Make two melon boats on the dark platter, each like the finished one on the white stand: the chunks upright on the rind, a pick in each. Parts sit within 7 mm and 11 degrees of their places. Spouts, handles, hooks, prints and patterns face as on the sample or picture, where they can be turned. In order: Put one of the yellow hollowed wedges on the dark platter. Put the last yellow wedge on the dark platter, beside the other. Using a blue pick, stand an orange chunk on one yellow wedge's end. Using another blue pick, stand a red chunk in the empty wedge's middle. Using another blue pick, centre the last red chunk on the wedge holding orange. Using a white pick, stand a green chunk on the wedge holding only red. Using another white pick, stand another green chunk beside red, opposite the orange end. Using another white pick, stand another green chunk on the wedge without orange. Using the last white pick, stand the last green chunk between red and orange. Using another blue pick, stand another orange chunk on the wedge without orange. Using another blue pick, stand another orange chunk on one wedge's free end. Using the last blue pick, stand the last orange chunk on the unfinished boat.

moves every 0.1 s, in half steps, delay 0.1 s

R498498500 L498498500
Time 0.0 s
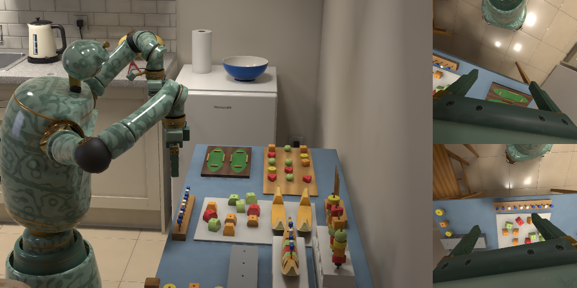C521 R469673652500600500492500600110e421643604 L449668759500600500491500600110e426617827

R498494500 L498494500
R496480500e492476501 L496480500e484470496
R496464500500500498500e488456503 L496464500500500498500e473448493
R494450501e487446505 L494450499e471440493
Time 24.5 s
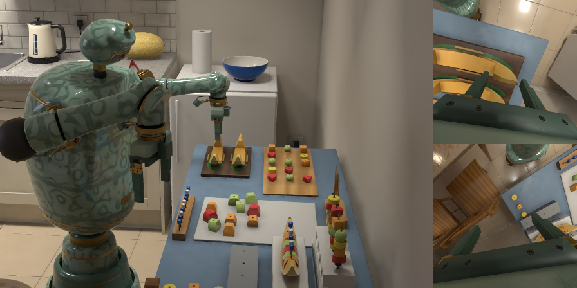C521 R463647560501600500542499591110e394611548 L504706811500600498509502600066e432658807

L509440439500506500473
L514454415500510500500
L514470399498514500500e534476506
L517484393498518500500e544486503
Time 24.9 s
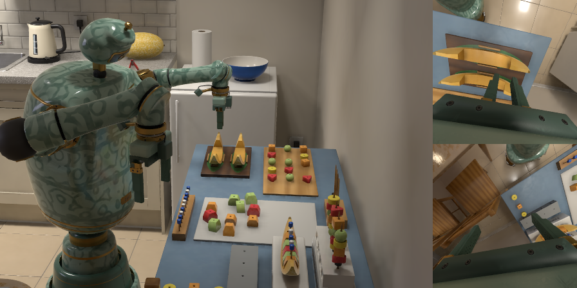C521 R462647560501600500542499591110e394611548 L506696800500600499513501599026e435651809

L517492391498520500500e552482502
L517498389498524502500e567482498
L517502389500528500500e571482496
L515506391500532500500e580480489
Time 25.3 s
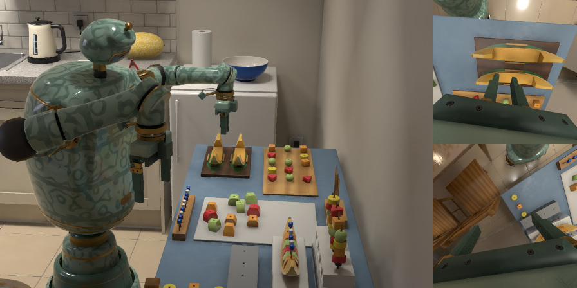C521 R462647560501600500542500591110e394611548 L511693773500600499531501595026e450646809

L513508391498534500500e582474485
L509506390498536500500e587474476
L503506390498536500500
L499506389498536498500
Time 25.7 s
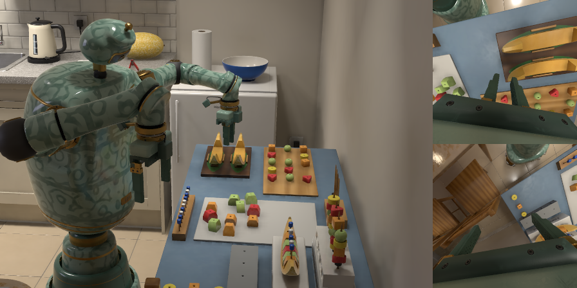C521 R463647560501600500542500591110e394611548 L513695749499600499554501584026e470640804

L493508390498536498500
L487508392498536500500
L482506393498536500500
L474506392498536500500e586470421
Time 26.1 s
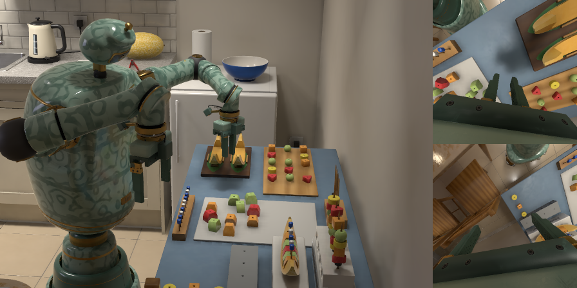C521 R463647560501600500542500591110e394611548 L512697728499600499572501569026e485634795

L470506396498536500500e579472413
L464506395498536498500e574476402
L460508399498536498500
L455506400498536500500
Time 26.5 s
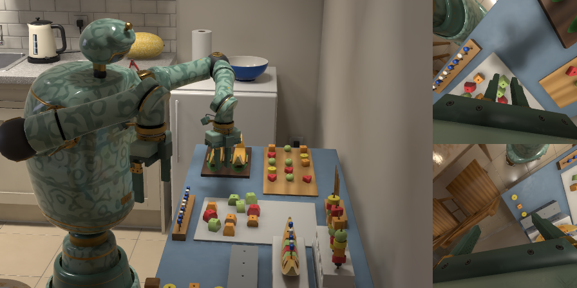C521 R463647560501600500542500591110e394611548 L505698702500600499590500544026e507627770

L451506404498536500500
L447506405498534500500
L445508405498532500500
L443508405500530500500
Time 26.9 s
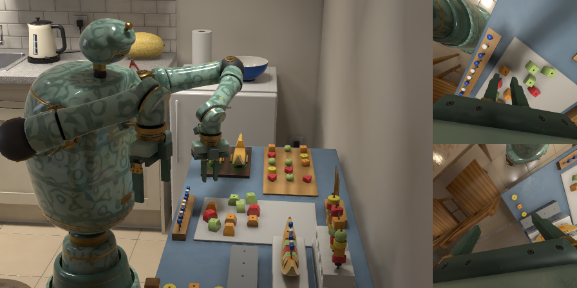C521 R463647560501600500542500591110e394611548 L494700680499600499598501519026e516626744

L442510407500526500500
L442512407498524500500
L444516409498520500500
L448520411498516500500
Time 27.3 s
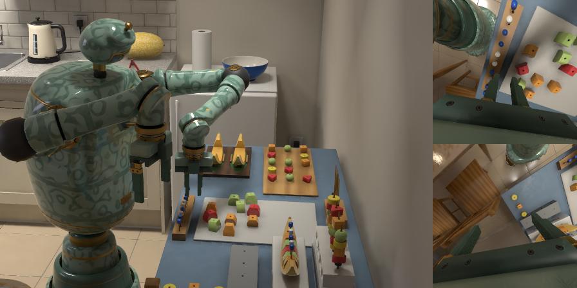C521 R463647560501600500542500591110e394611548 L481703660499600500600501500026e515628717

L455524422498512500500
L470528446498508500500
L483526470
L493516487496502498500
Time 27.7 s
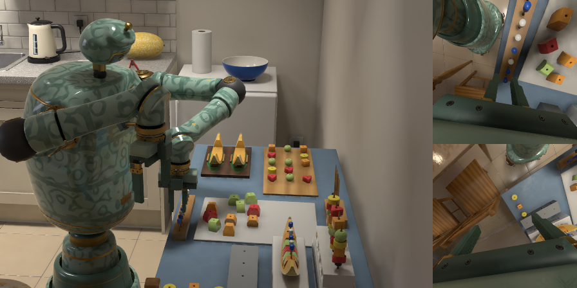C521 R462647560501600500542499591110e394611548 L472708646499600501600501492026e512632704

hold
hold
hold
hold
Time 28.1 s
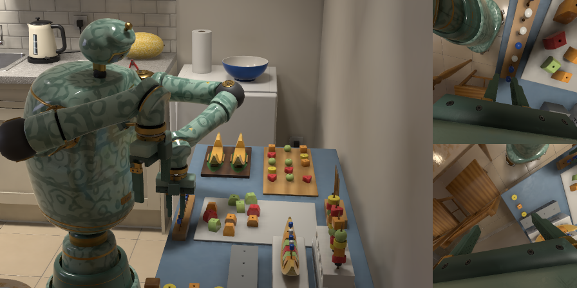C521 R463647560501600500542499591110e394611548 L472710645500600499600500491026e511633702

L504486498
L509474495
L511478493502502500500
L513492493
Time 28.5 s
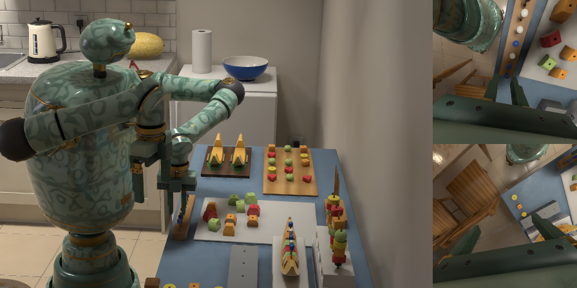C521 R462647560501600500542499591110e394611548 L473706644500600499600500491026e511631703

L509510495
L504520498
L500516500
hold
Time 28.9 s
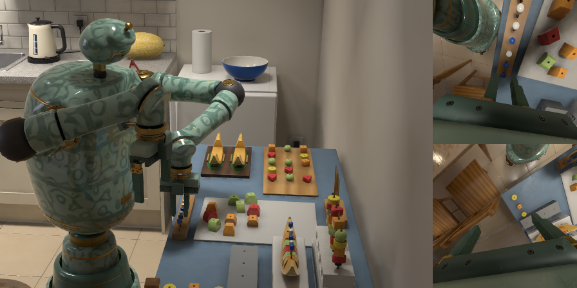C521 R463647560501600500542499591110e394611548 L475709643500600500600500491026e511633702

hold
L500498500
L500500500
L498506502
L498514504
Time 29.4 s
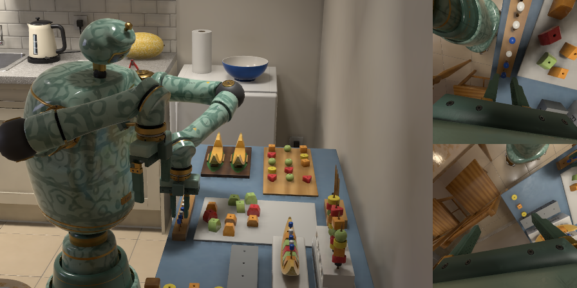C521 R463647560501600500542499591110e394611548 L475709643500600500600500491026e511633702

L498520502
L500522500
L500518500
L500514502
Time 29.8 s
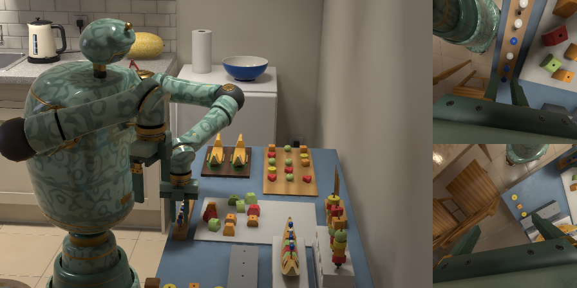C521 R463647560501600500542499591110e394611548 L474714643500600500600500490026e511637702

hold
hold
L500498500500500498484
hold
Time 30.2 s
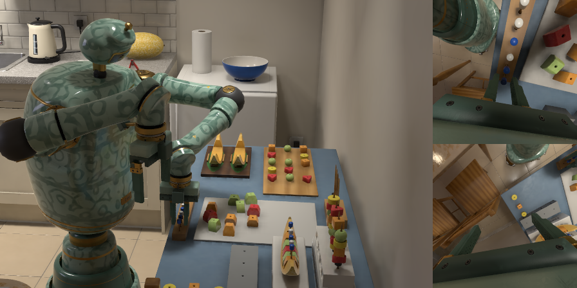C521 R463647560501600500542499591110e394611548 L474715643500600500600500491012e511637702

L498500500
hold
L500500500500500500497
hold
hold
